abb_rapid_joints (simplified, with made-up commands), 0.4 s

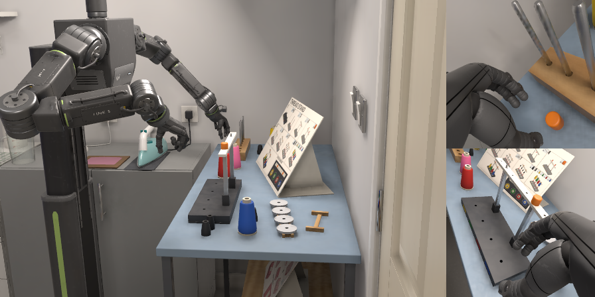R joints -29 60 21 128 90 -67 -14, 331 -271 1095, -22 26 -94, 77 64 0, 40, tips 12 13 105, 20 65 106, 5 66 105, -8 34 55, -18 33 50. L joints 15 82 -62 87 27 -43 125, 362 601 922, 13 -5 -99, -28 -96 1, 40, tips 13 -13 104, 20 -66 105, 5 -66 105, -8 -34 55, -18 -33 50. Torso joints 913. Base. Camera 671 -1607 1449, -14 96 -25, 99 13 -3
T_ROB_R: MoveAbsJ [-28.8,59.6,20.9,128.1,90.4,-66.5,-14.1], v10, fine, tool0;
T_ROB_R: g_MoveTo 39.7;
T_ROB_R: Set_thumb [12.5,13.2,104.6];
T_ROB_R: Set_index [19.8,65.1,105.7];
T_ROB_R: Set_middle [5.2,66.0,105.4];
T_ROB_R: Set_ring [-8.3,34.3,55.1];
T_ROB_R: Set_little [-18.0,32.5,50.1];
T_ROB_L: MoveAbsJ [15.0,82.3,-62.0,87.2,26.7,-43.2,124.5], v10, fine, tool0;
T_ROB_L: g_MoveTo 40.3;
T_ROB_L: Set_thumb [12.9,-12.8,104.2];
T_ROB_L: Set_index [20.1,-65.9,105.2];
T_ROB_L: Set_middle [5.2,-65.5,105.3];
T_ROB_L: Set_ring [-8.2,-34.3,55.3];
T_ROB_L: Set_little [-17.9,-33.2,49.9];
Set_torso [912.7];
Set_base [0.0,0.0,0.0];

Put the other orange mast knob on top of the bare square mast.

T_ROB_R: g_MoveTo 40.0;
T_ROB_R: Set_thumb [12.5,13.0,104.5];
T_ROB_R: Set_index [19.8,65.2,105.7];
T_ROB_R: Set_middle [5.1,66.1,105.4];
T_ROB_R: Set_ring [-8.4,34.4,54.4];
T_ROB_R: Set_little [-17.8,32.5,50.1];
T_ROB_L: MoveAbsJ [15.2,81.2,-61.9,86.1,26.5,-43.8,124.3], v20, fine, tool0;
T_ROB_L: g_MoveTo 40.2;
T_ROB_L: Set_thumb [13.1,-12.8,104.2];
T_ROB_L: Set_index [20.1,-66.0,105.2];
T_ROB_L: Set_middle [5.2,-65.4,104.8];
T_ROB_L: Set_ring [-8.2,-34.3,55.5];
T_ROB_L: Set_little [-17.7,-33.2,49.9];
Set_base [-0.2,-0.1,0.0];
